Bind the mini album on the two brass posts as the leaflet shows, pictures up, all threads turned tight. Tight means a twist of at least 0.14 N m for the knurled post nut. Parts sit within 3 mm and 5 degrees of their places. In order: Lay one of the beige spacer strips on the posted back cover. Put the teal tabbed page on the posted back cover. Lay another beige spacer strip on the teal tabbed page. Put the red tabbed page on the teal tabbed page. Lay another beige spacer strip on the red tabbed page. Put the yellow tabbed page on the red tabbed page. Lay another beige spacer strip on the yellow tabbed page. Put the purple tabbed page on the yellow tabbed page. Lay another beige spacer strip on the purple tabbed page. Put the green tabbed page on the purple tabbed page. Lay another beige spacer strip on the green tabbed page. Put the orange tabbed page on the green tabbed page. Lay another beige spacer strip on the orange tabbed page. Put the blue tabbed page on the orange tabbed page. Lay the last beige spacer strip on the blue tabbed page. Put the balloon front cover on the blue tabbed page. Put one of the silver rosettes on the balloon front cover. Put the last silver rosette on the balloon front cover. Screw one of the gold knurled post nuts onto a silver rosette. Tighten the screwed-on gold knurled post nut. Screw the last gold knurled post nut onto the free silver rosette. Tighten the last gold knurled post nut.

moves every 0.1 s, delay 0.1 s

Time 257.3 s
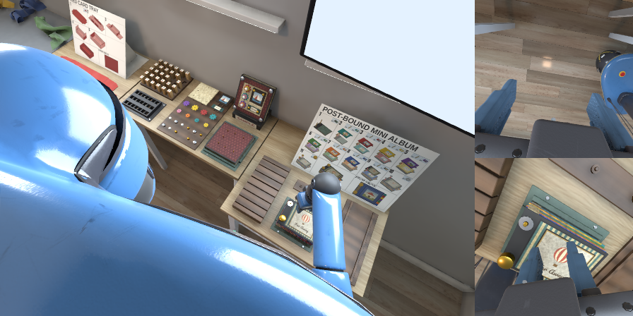C562 R563712311499600500598501520034e554651231 L384688377500600500584500446094e432638314

R528506511500482499500
R528507511500481500500
R528507511500481500500
R528508510500481499500
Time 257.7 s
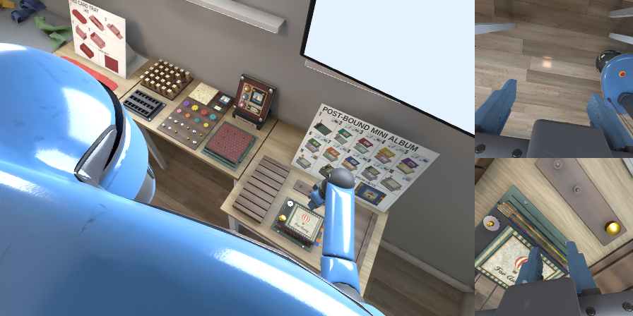C562 R576715316499600499588502547034e557649238 L384688377500600500584500446094e432638314

R528509510501481499500
R527511510501482500500
R527513511500482500500
R527514511500482499500
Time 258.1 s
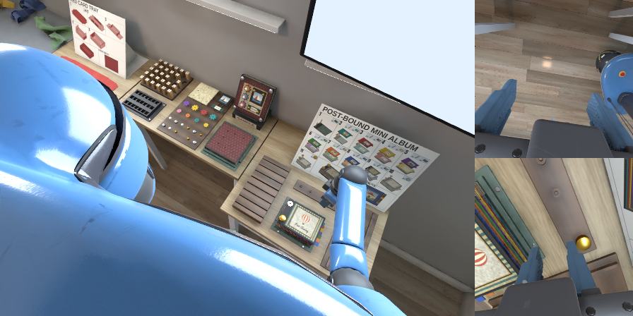C562 R588720321499600500572501570034e562647245 L384688377500600500584500446094e432638314

R525514510501483499500
R518511507501487500500
R511506504500492500500
R505502501
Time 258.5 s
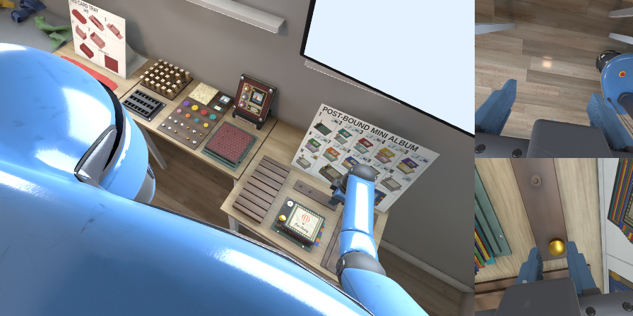C562 R597725324499600500554501584034e568643254 L384688377500600500584500446094e432638313

hold
hold
hold
R500506500
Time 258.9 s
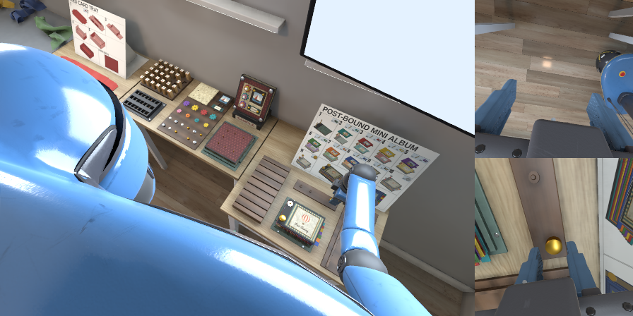C562 R598726325499600500553501585034e569642255 L384688377500600500584500446094e432638314

R500513499
R500515499501500499500
R500513500
R500507500
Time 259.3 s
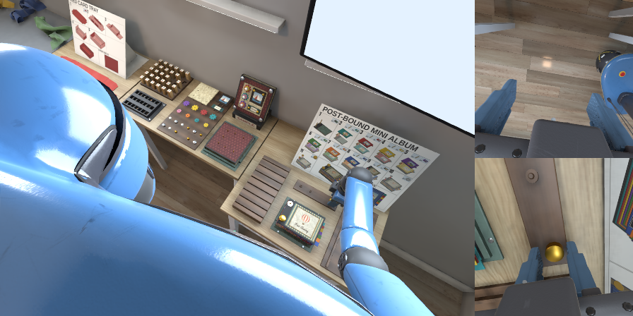C562 R598731324500600500553500585034e569641256 L384688377500600500584500446094e432638313

R500502500
hold
hold
R500499500500500500466
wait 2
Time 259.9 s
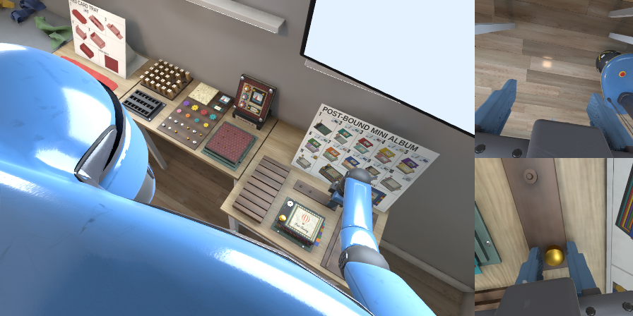C562 R598732324500600500553500585034e569641257 L384688377500600500584500446094e432638314

hold
hold
hold
R500499500
R500493500
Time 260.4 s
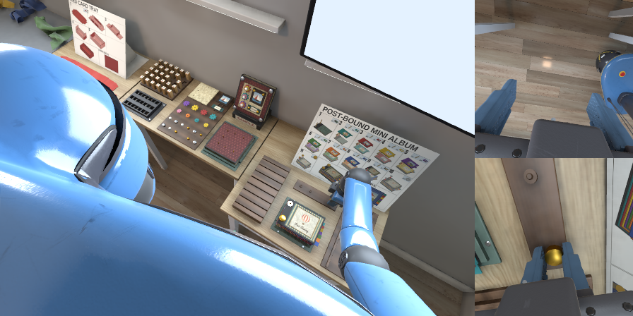C562 R598732324500600500553500585024e569641257 L384688377500600500584500446094e432638314

R499486500500499500500
R493476498500495500500
R486467497500490500500
R480466496500486501500
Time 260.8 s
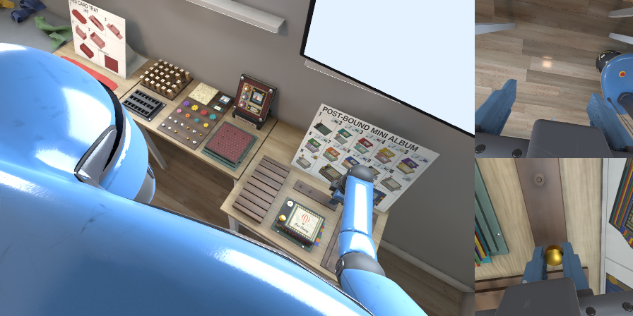C562 R596724324500600501548499588024e567643253 L384688377500600500584500446094e431638313

R476470495499483501500
R474480495499482500500
R474488496500482500500
R475494496500483501500
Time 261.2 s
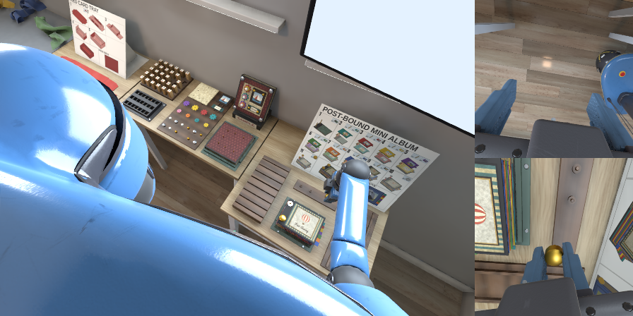C562 R586713322500600500524500597024e562646247 L384688377500600500584500446094e432638314

R475499495500483501500
R475500496500482500500
R474500495500482500500
R475500496500483500500
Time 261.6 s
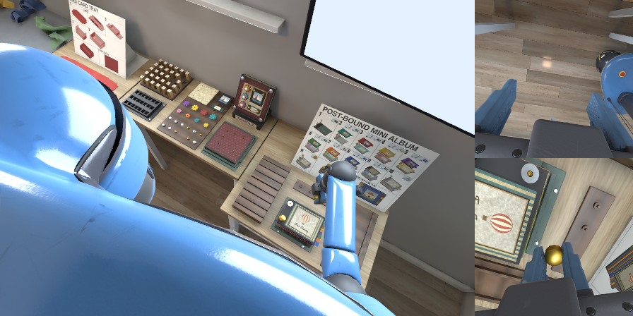C562 R575712320500600500498500600024e558648242 L384688377500600500584500446094e432638314

R475501495500483500500
R475500496500483500500
R475500495500482501500
R475500495500482501500
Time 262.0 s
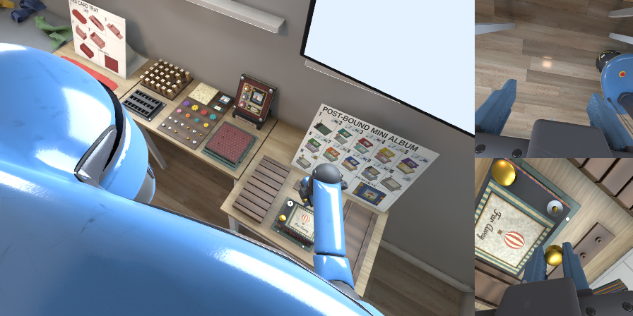C562 R563712318500600500471500596024e555649239 L384688377500600500584500446094e432638314

R475500496500483500500
R476500496500484500500
R479500496500485501500
R485500497500489501500
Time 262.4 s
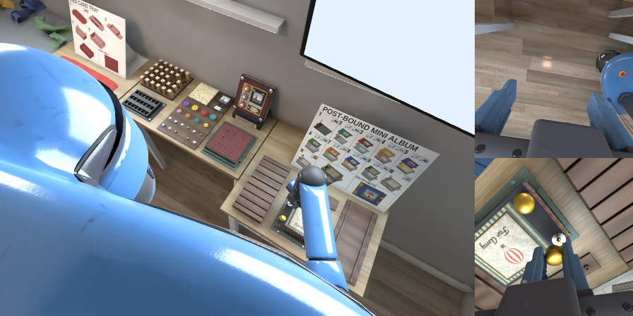C562 R553712316500600500447500585024e552650237 L384688377500600500584500446094e432638314

R490500498500494500500
R495500499500497500500
hold
hold
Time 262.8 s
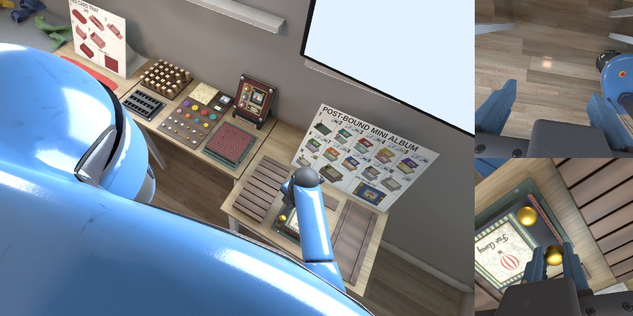C562 R549712316499600500440500580024e552650236 L384688377500600500584500446094e432638314

R503503502
R506507504
R507508505
R507508504500500499500
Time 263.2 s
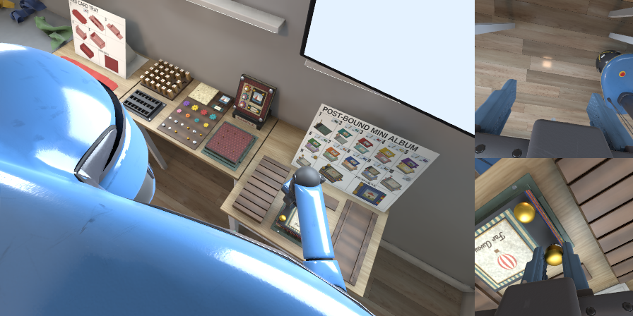C562 R550715317499600500440500580024e552650237 L384688377500600500584500446094e432638314

R504506503
R501504501
R500504500
R500504499
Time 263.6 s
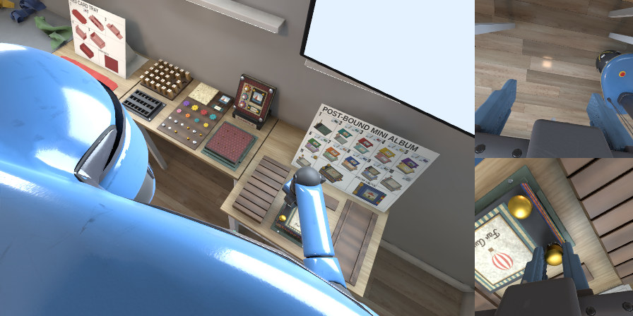C562 R552717318500600500440500580024e552649238 L384688377500600500584500446094e432638313

R500502500
hold
hold
R500502500500512500500
R500502500500526500500
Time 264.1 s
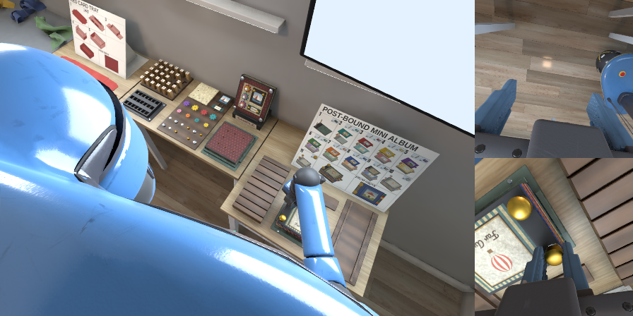C562 R552718318500600500440500580024e552649239 L384688377500600500584500446094e432638314

R500502499500538500500
R500502499500547500500
R500502499500551500500
R500501499500551500500
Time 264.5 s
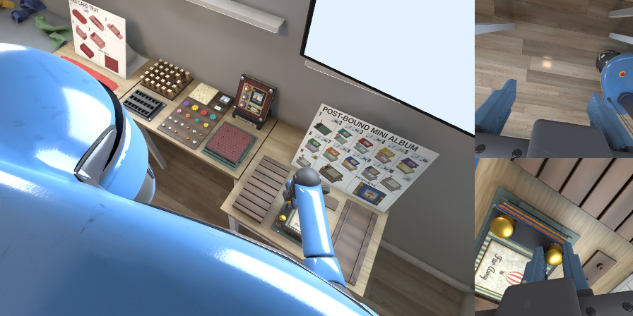C562 R552718318500600500490500599024e552649239 L384688377500600500584500446094e432638314

R500501499500551500500
R500501499500552500500
R500501499500552500500
R500501499500552500500
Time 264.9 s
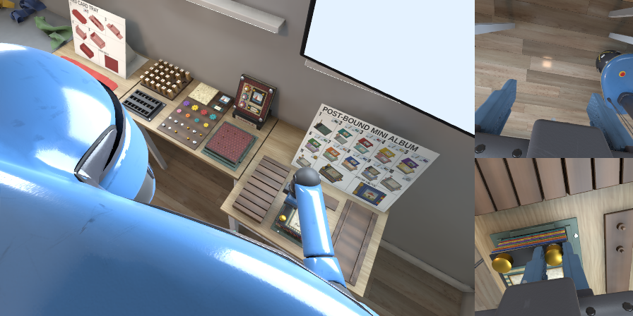C562 R552718318500600500563500578024e552649239 L384688377500600500584500446094e432638313

R500501499500552500500
R500501498500552500500
R500501498500552500500
R499501498500552500500
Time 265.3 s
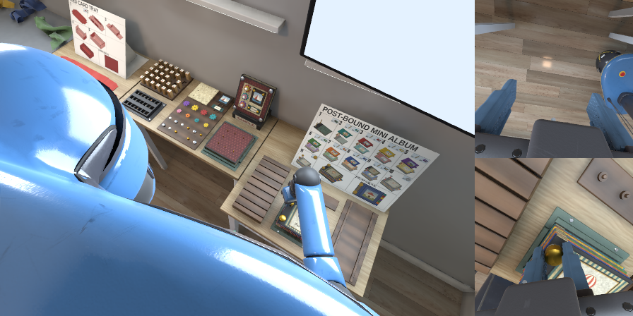C562 R552718318500600500599500511024e552649239 L384688377500600500584500446094e432638313

R499501498500552500500
R499501498500551500500
R499501498500551501500
R499501499500552501500
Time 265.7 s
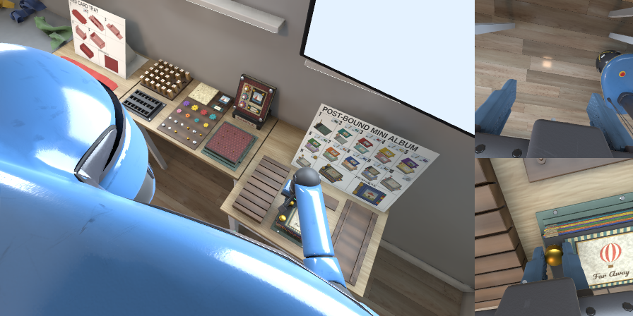C562 R552718318500600500578500437024e552649239 L384688377500600500584500446094e432638313

R499501499500552500500
R499501499500552500500
R499501499500552501500
R499501499500551501500
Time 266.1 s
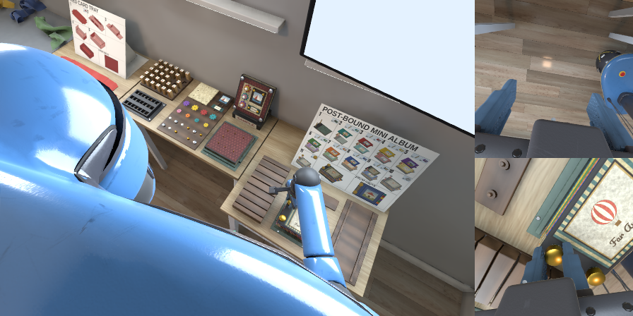C562 R552718318501600500510500401024e552649239 L384688377500600500584500446094e432638314

R499501499500551500500
R499501499500552500500
R499501499500552500500
R499501500500550500500
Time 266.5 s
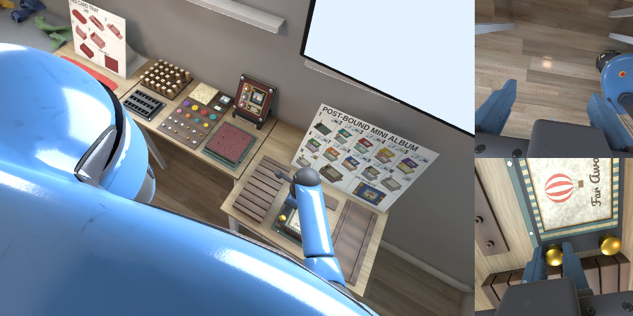C562 R552718318500600500437500422024e552649239 L384688377500600500584500446094e432638314

R499501500500542500500
R499501500500531500500
R499501500500517500500
R499501500500506500500
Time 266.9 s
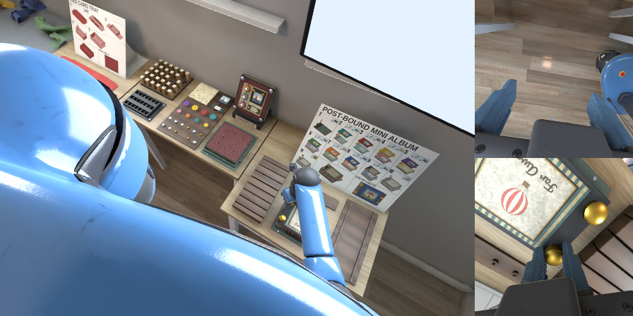C562 R552718318500600500403500474024e552649239 L384688377500600500584500446094e432638314

hold
hold
R500500500
hold
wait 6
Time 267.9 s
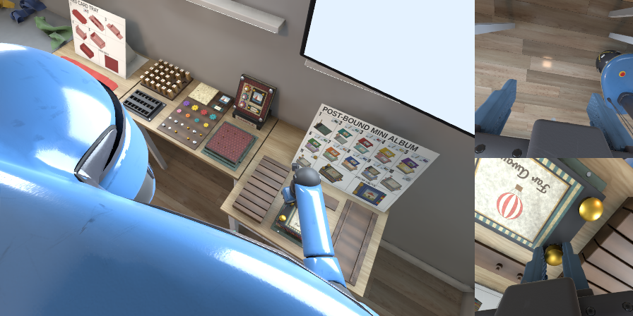C562 R552718318500600500402500479024e552649239 L384688377500600500584500446094e432638314

R500500500500500500510
R500500500500500500507
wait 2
R500500500500497500500
R500500500500487500500
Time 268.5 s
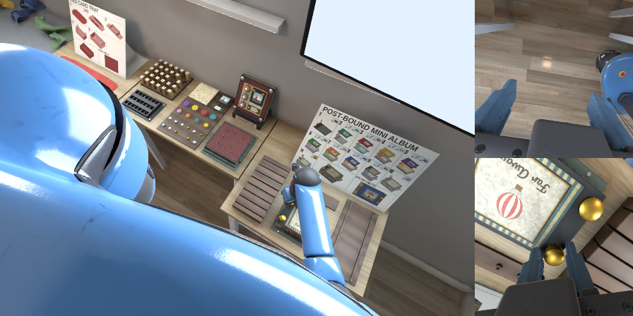C562 R552718318500600500402500479031e552649239 L384688377500600500584500446094e432638313

R500500500500475500500
R500500499500462500500
R500500499500453500500
R500500500500450500500
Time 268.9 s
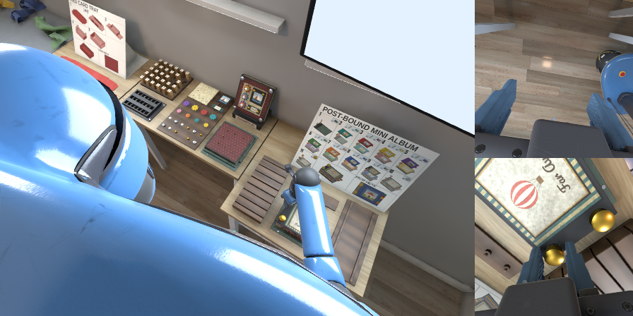C562 R552718318500600500416500445031e552649239 L384688377500600500584500446094e432638314

R500500500500450501500
R500500500500450501500
R500500500500450500500
R500500500500449500500
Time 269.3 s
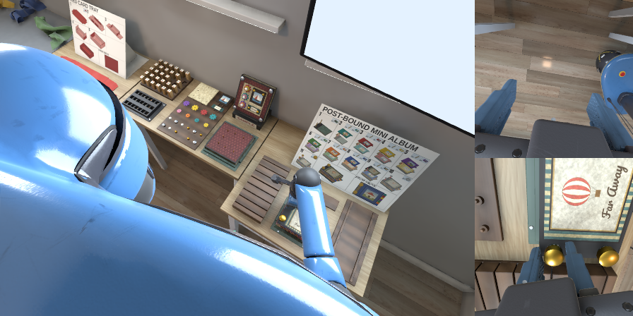C562 R552718318500600500478500403031e552649239 L384688377500600500584500446094e432638314

R500500500500449500500
R500500499500449500500
R500500499500449500500
R500499500500450500500
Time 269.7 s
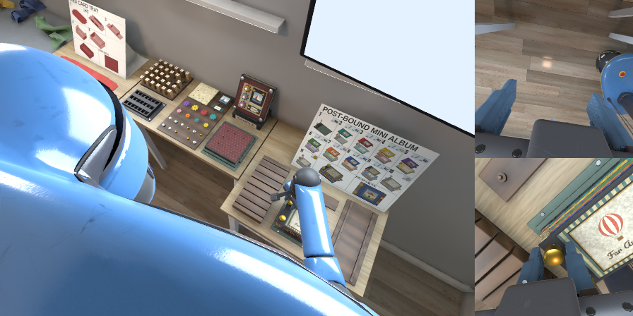C562 R552718318500600500553500415031e552649239 L384688377500600500584500446094e432638313

R500499500500450500500
R500500500500449500500
R500500500500449500500
R500500500500450500500
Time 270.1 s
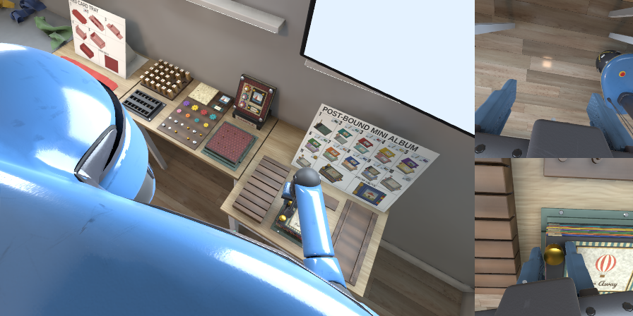C562 R552718318500600500594500467031e552649239 L384688377500600500584500446094e432638314

R500500500500450500500
R500500500500449500500
R500499500500449500500
R500499500500450500500
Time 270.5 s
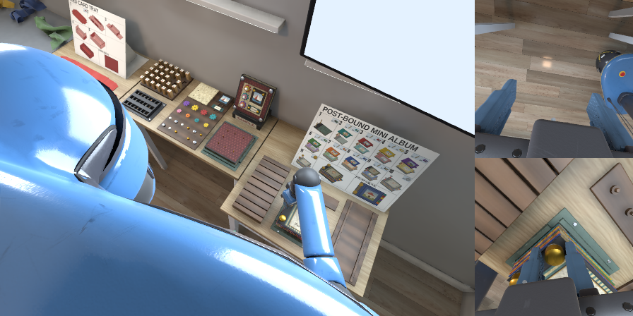C562 R552718318500600500586500551031e552649239 L384688377500600500584500446094e432638314

R500500500500450500500
R500500500500449500500
R500500499500449500500
R500500499500449500500
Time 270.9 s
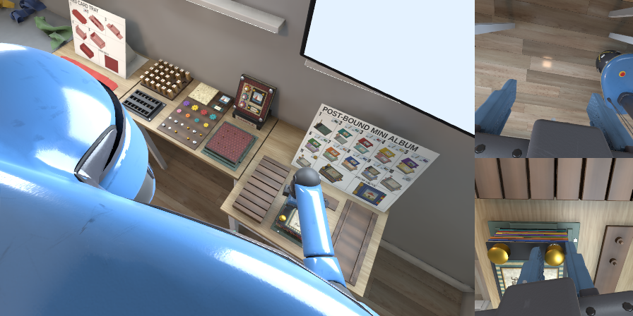C562 R552718318500600500525500597031e552649239 L384688377500600500584500446094e432638314

R500500500500450500500
R500499500500450500500
R500499500500449500500
R500500500500449500500
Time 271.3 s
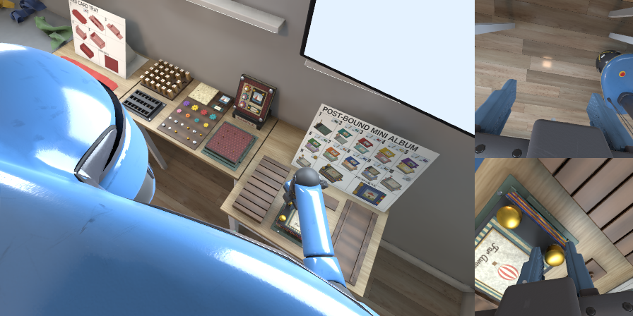C562 R552718318500600500451500587031e552649239 L384688377500600500584500446094e432638314

R500500500500452500500
R500500500500460500500
R500500499500471501500
R500500499500485501500
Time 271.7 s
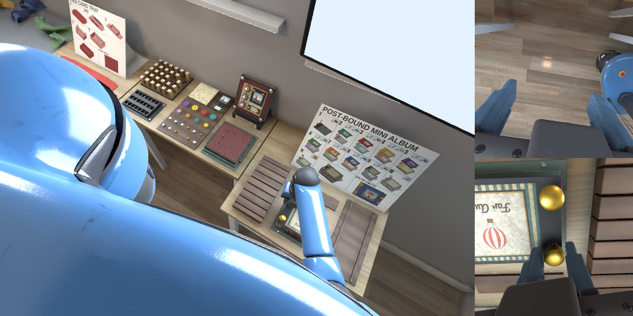C562 R552718318500600500406501534031e552649239 L384688377500600500584500446094e432638314

hold
hold
R500499500500500500469
hold
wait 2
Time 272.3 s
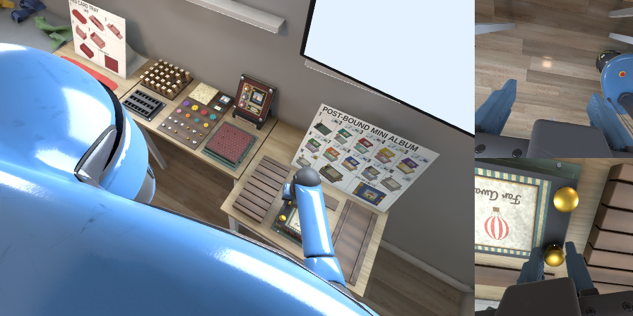C562 R552718318500600499402500520031e552649239 L384688377500600500584500446094e432638314

hold
R500500500
R500500500500503500500
R500500500500513500500
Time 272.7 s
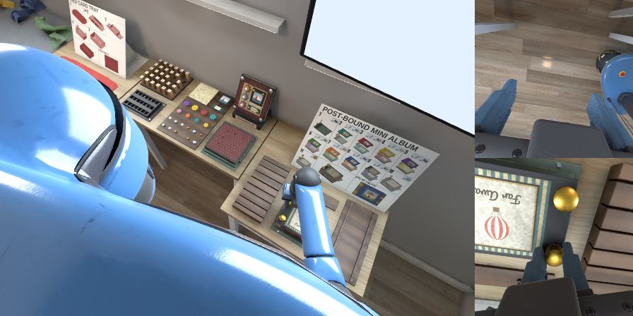C562 R552718318500600499402500521024e552649239 L384688377500600500584500446094e432638314

R500500500500525499500
R500500500500538499500
R500500500500547500500
R501500500500550500500
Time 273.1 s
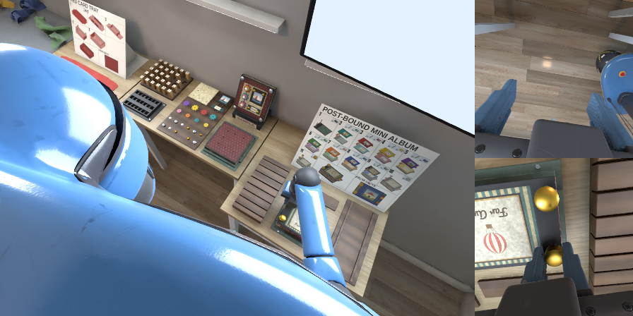C562 R552718318500600500416500554024e552649239 L384688377500600500584500446094e432638314

R501500500500550499500
R501500500500551499500
R500500499500551500500
R500500499500550500500
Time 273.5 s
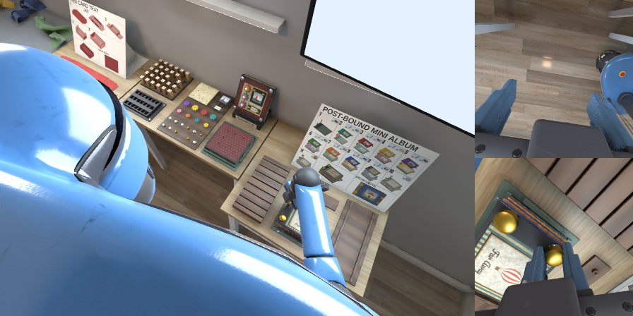C562 R552718318500600500478500598024e552649239 L384688377500600500584500446094e432638313

R500500499499550500500
R500500499499551500500
R500500499500551500500
R500500499500550500500
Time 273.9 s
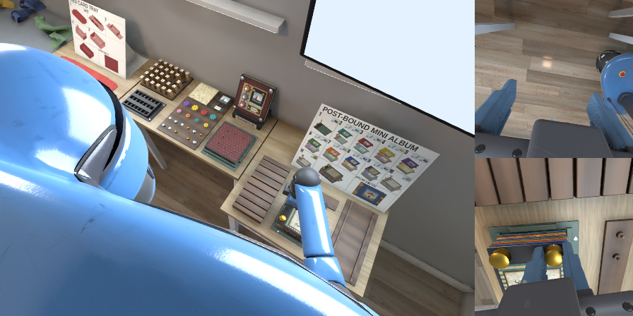C562 R552718318500600500552500585024e552649239 L384688377500600500584500446094e432638313

R500500499499550500500
R500500498500551500500
R500500498500551500500
R499500498499551500500
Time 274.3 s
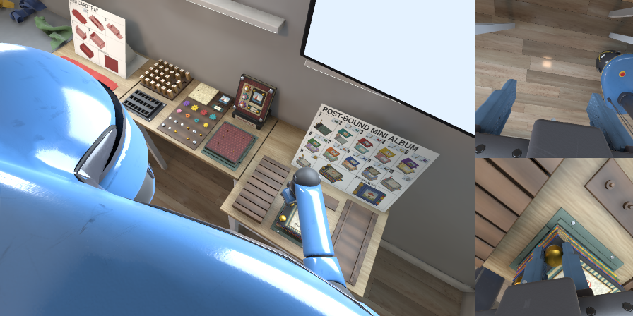C562 R552718318500600500597500524024e552649238 L384688377500600500584500446094e432638313

R499500498499551500500
R499500498500550500500
R499500498500550500500
R499500498500551500500
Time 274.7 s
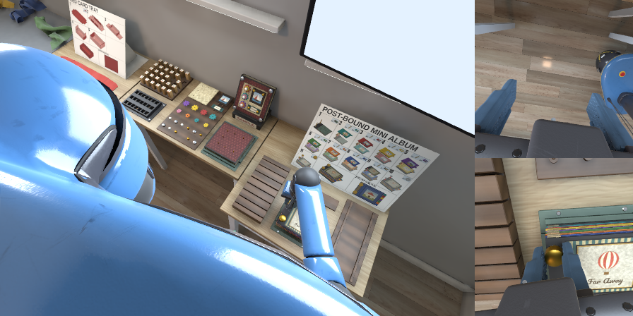C562 R552718318500600500586500449024e552649238 L384688377500600500584500446094e431638313

R499500499500551501500
R498500499500550501500
R498500499500550500500
R498500499500550500500
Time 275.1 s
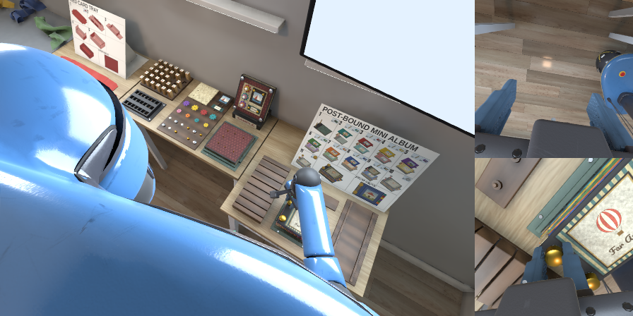C562 R552718318500600500526500403024e552649239 L384688377500600500584500446094e432638313

R499500499500551500500
R499500499500551500500
R499500499500551500500
R499499499500550500500
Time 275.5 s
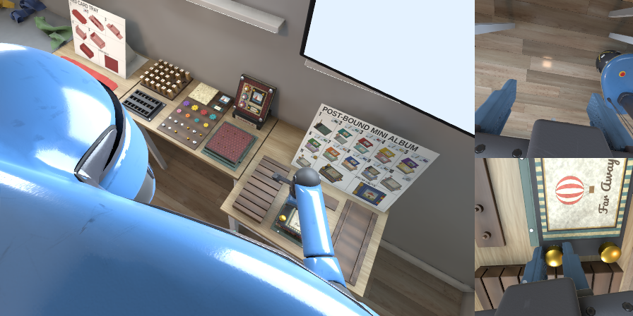C562 R552718318500600500451500413024e552649239 L384688377500600500584500446094e432638313

R499499500500548500500
R499500500500540500500
R499499500500529500500
R499499500500515500500
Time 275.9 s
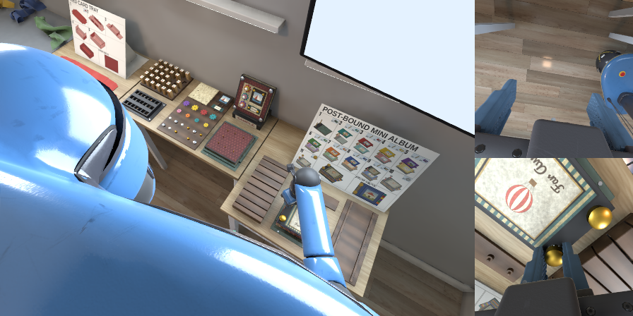C562 R552718318500600500406500466024e552649239 L384688377500600500584500446094e432638313

R500499500500505500500
hold
hold
hold
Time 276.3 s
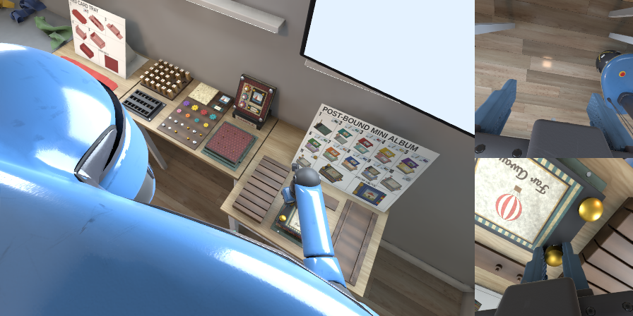C562 R552718318500600500402500479024e552649239 L384688377500600500584500446094e432638313

hold
hold
hold
R500498500500500500510
R500498500500500500507
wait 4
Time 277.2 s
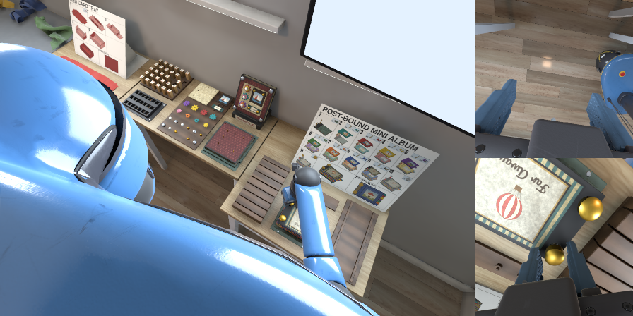C562 R552718318500600500402500479034e552649239 L384688377500600500584500446094e432638314

R500500500500498500500
R500501500500491500500
R500501500500481500500
R500500499500465500500
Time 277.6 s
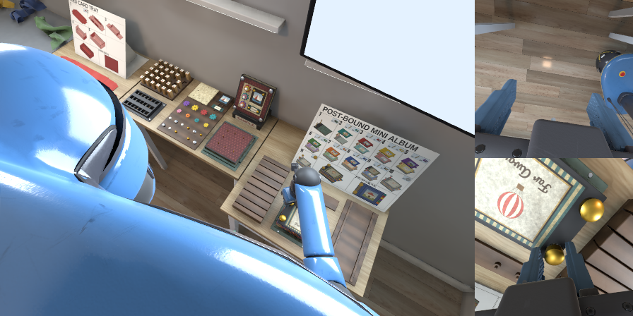C562 R552718318500600500404500473031e552649239 L384688377500600500584500446094e432638314

R500499499500452500500
R500500499500448500500
R500500500500447500500
R500500500500447500500
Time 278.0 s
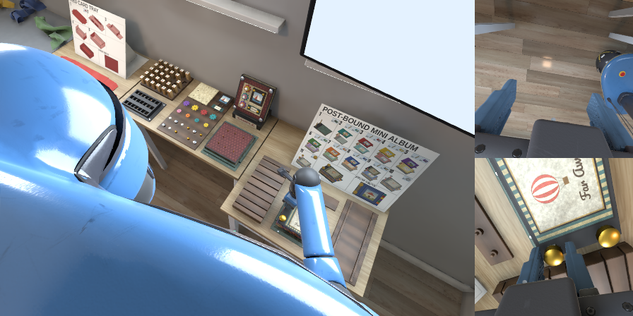C562 R552718318500600500440500420031e552649239 L384688377500600500584500446094e432638314

R500499500500447501500
R500499500500447501500
R500500500500447500500
R500500500500447500500
